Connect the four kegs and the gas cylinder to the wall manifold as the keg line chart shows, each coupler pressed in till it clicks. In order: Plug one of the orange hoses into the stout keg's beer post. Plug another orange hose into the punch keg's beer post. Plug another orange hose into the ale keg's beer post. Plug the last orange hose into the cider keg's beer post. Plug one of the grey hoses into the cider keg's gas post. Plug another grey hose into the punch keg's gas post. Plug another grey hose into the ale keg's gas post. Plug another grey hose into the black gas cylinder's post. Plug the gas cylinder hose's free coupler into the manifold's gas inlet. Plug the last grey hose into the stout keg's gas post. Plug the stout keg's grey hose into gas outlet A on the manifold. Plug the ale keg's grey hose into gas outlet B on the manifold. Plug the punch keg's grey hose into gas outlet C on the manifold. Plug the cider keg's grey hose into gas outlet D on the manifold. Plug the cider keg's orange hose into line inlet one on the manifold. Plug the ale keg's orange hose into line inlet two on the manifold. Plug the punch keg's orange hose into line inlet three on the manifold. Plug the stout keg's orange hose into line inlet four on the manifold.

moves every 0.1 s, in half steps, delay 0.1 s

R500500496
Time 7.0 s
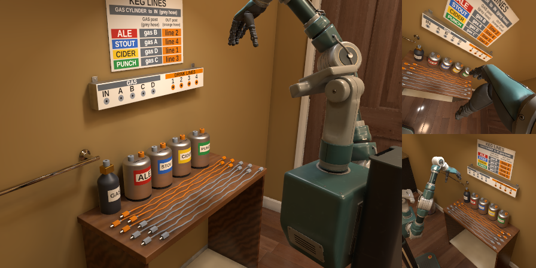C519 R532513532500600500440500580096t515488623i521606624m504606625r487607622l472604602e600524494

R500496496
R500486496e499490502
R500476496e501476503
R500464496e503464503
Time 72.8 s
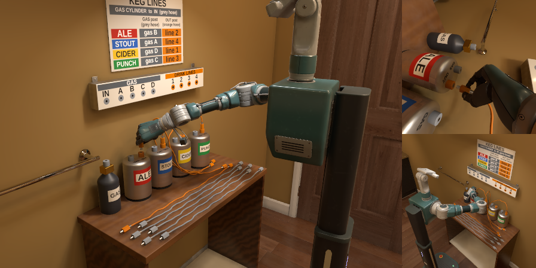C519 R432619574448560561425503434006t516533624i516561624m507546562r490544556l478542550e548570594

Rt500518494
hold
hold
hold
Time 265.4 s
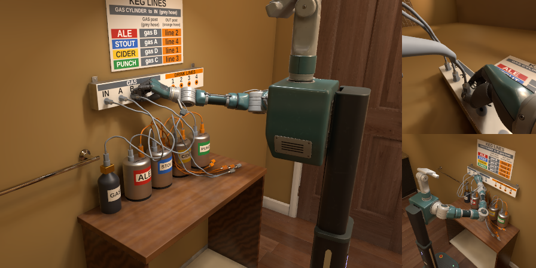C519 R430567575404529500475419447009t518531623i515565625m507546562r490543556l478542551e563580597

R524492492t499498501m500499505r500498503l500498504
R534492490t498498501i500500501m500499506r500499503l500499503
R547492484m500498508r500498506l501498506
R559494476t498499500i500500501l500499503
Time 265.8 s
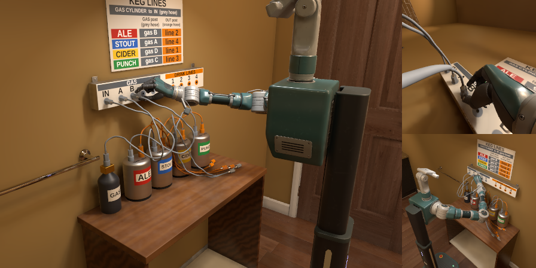C519 R435566574404529500475419447012t517528624i515566625m507545566r490542558l478540553e567580599

R567500466m499501503l500500503
R571506457m499500502r500500502l500500502
R574510448m500500502r500500502
R574514443m500500502
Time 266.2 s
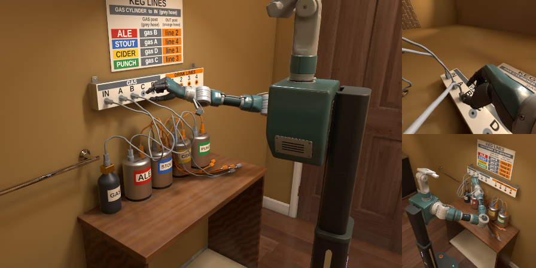C519 R448566568404529500475419447013t515527624i515566626m506544571r490541563l478540557e578585599

R572516443m500500502r500500502l501500501
R569516446
R560512453l500500501
R548510461
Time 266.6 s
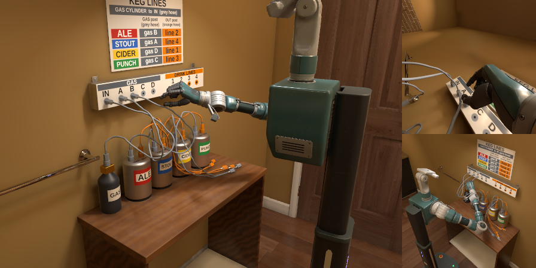C519 R463569557404529501475419447012t515527624i516566626m506543574r490541565l479539559e590594596

R531506471
R518504481
R508502490
hold
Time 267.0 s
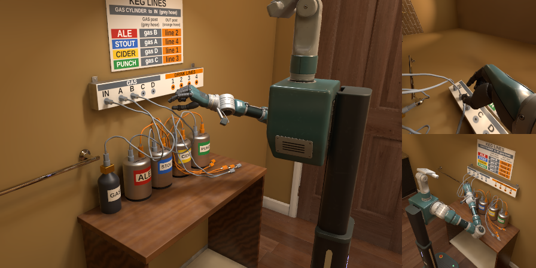C519 R471571552404529501475419447012t515527624i516566626m506543574r490541566l478539559e596598593

hold
B500500499
B500495494
B501485484
B503473473
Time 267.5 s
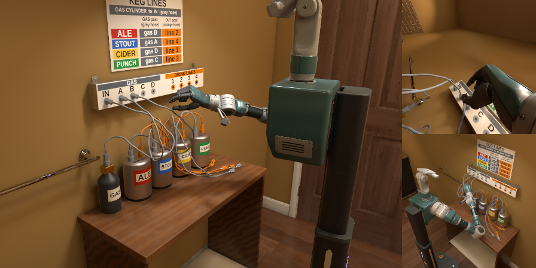C519 R471571552404529501475419447012t515527624i516566626m506543574r490541566l478539559e597598593

B504464463
B504457457
B504454453
R503498493 B504453452
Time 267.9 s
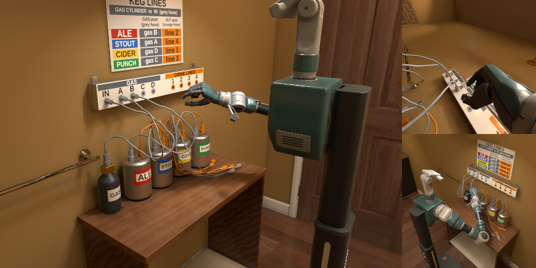C519 R485571575405529510470419450012t515527624i516566626m506543574r490541566l478539559e614598603

B504456454
B503462460
B503470469
B502480479
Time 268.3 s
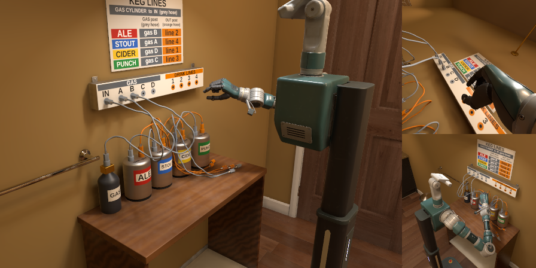C519 R507571603407529522464419454012t515527624i516566626m506543574r490541566l478539559e638598615

hold
hold
hold
R503504497501502498500 B500499499
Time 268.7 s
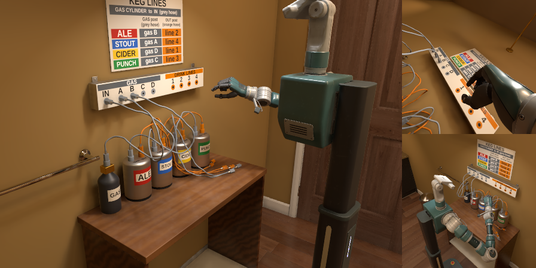C519 R513571610408529526462419455012t515527624i516566626m506543574r490541566l478539559e645598617

R511512504502504494500
R519522506503508488500
R520532504505512483500
R522542500505516476500
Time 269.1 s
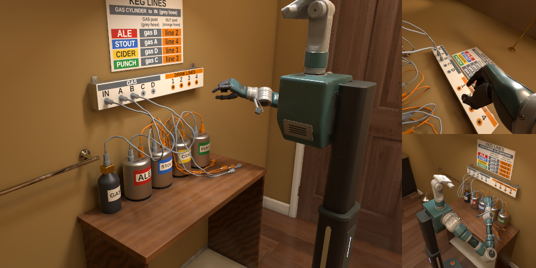C519 R516574612410533529457421456012t515527624i516566626m506543574r490541566l478539559e648597617

R525552501507520472500
R530558505505522472500
R531564508503524471500
R529568514503524471500
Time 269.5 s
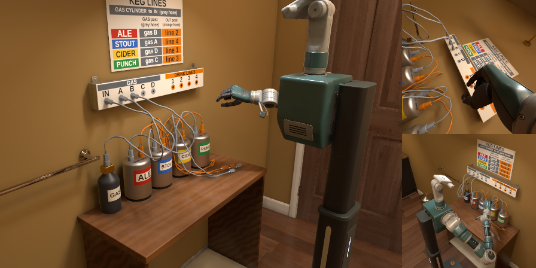C519 R521584613422546541439432460012t515527624i516566626m506543574r490541566l478539559e653596615

R526570515501524470500
R525572514498526471500
R522572511496528473500
R521572506494528476500
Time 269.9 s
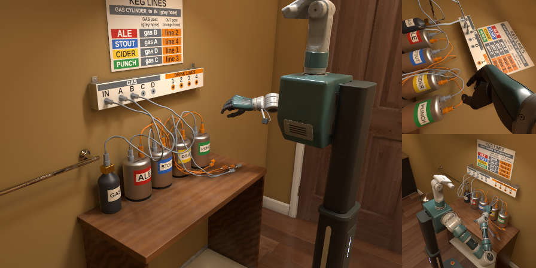C519 R528600617441560554420447472012t515527624i516566626m506543574r490541566l478539559e655598613

R519570501494528478500
R517570496492528477500
R512570492490530477500
R507570492489530478500
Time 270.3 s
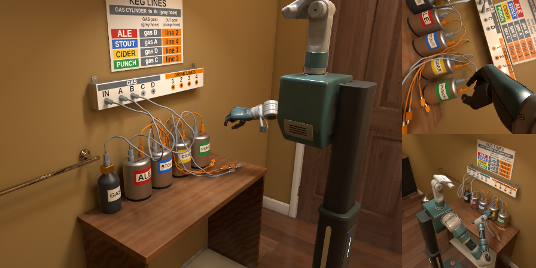C519 R532615619463571560409460492012t515527624i516566626m506543574r490541566l478539559e651606608

R505570493491530479500
R501570496494530478500
R499570497494530476500e446542474
R498568499494532476500e443536475
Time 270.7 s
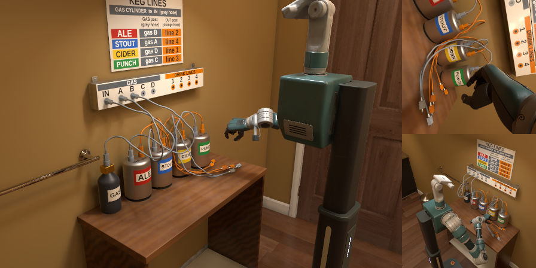C519 R535630618488579560404474515012t515527624i516566626m506543574r490541566l478539559e642617602

R498566499496532477500
R496562499496530477500
R496560500499530476500
R495556502500530474500
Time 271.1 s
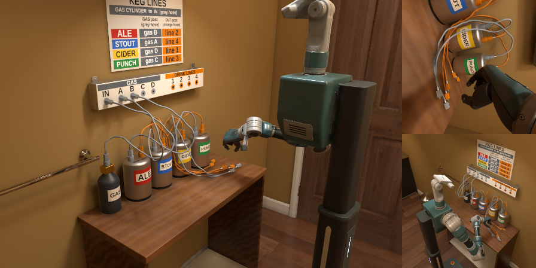C519 R535644619514581556407491536012t515527624i516566626m506543574r490541566l478539559e630625596

R495554502501528475500
R495550502501528475500
R493550502503528475500
R490546504504524478500
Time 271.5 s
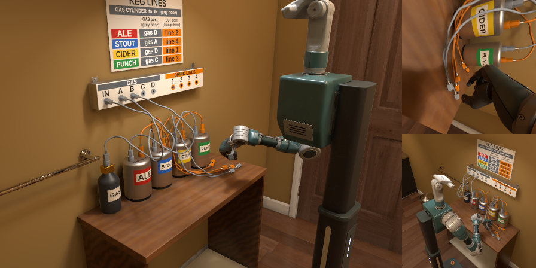C519 R535656619540576551417507555012t515527624i516566626m506543574r490541566l478539559e617629590

R489546506504518480500
R489540506503514486500
R490534504503510493500
R493524502501504496500
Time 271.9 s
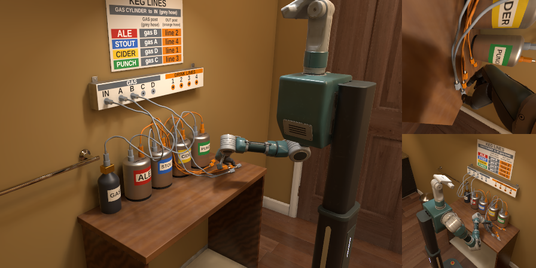C519 R534665621557568545427517567012t515527624i516566626m506543574r490541566l478539559e606630587

R496516500
hold
hold
hold
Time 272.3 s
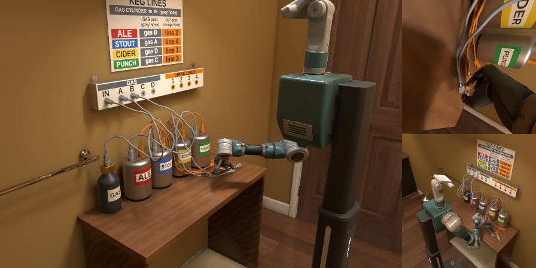C519 R533669621560567544429518568012t515527624i516566626m506543574r490541566l478539559e604630585

hold
hold
R500500500
R499500502
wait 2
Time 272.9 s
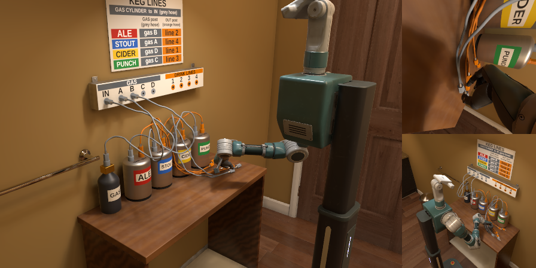C519 R532669622559567545429518568012t515527624i516566626m506543574r490541566l478539559e604630586

hold
R508502507500498500500
R516510519500496500500
R519518523500496500500e523496518
R517520517
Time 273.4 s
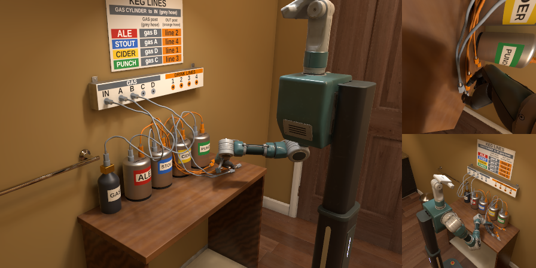C519 R534670625559567545428518567012t515527624i516566626m506543574r490541566l478539559e606630587

R512518507
R509514495
R509508488
R511504487
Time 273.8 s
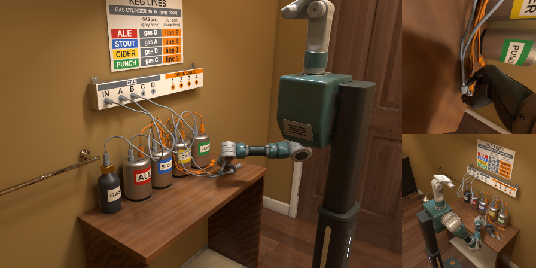C519 R537674626558567546427518566012t515527624i515566626m506543574r490541566l478539559e609630588

R510504491
R505508493
R501510498i499500499
R496512499
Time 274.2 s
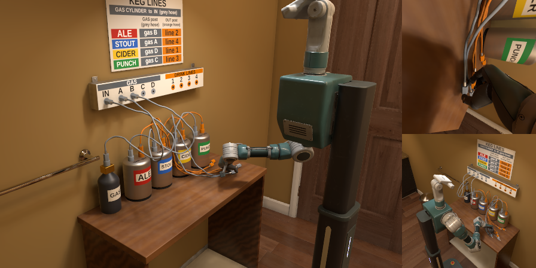C519 R538675625558567546427518566012t515527624i515566626m506543574r490541566l478539559e610630587

R496514500
R498514499
R501510498500498500500i500502501
R501510496
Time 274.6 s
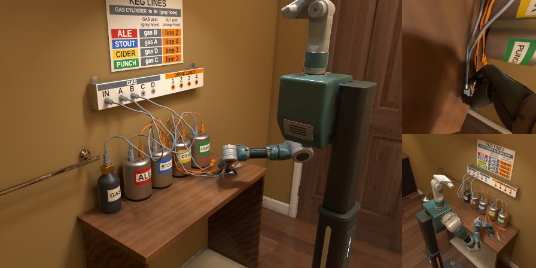C519 R538677625558567546427517567011t515527624i515564624m506543574r490541566l478539559e610630587

Rt500507499i501497500m500500499r500500499l501500499
Rt501513497i502492498m500500497r500500497l501500497
Rt501517495i502488496
Rt503528490i504476490m500500497r500500497
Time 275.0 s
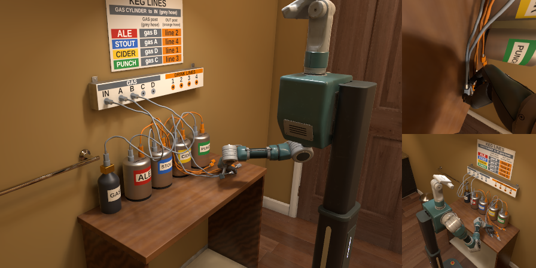C519 R537677626558567547427517566008t515530624i515562624m506544572r490541564l479539557e610630587

Rt505538481i507465481m500500497r500500497l500500498
Rt505538481m500500497l500500498
Rt506537481i508465481m500500497r499500497l500501498
R503506493t506537481i508464481m500500497l501501498
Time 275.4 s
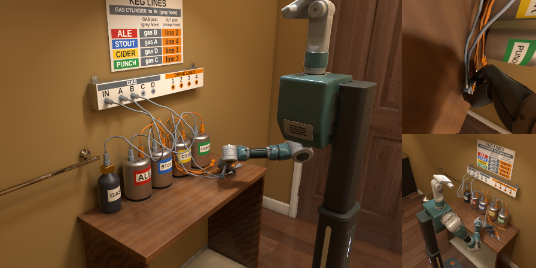C519 R537677626558567547427517566004t514533623i516561624m506544569r491541560l479540555e610630587

R503502493t506538480i508463480m500500497r500501497l500501498
R501490492m500500497l500501498
R501478492
R497460490500498504500t506536482i507465482m500501498r500501498l500501498
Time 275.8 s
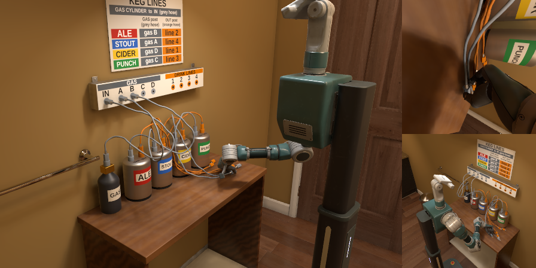C519 R537676625558567546427518566004t514534623i516561624m507544565r490541557l478541552e610630587

R496452490503496510500t504529488i505472488m500501498
R493446486505494515500t503521492i503479492m500501498r499501498l500501498
R491446486507492520500t503518494i503483494m500501498r499501499
R488448482509490525500t503519493i503483494m500501499
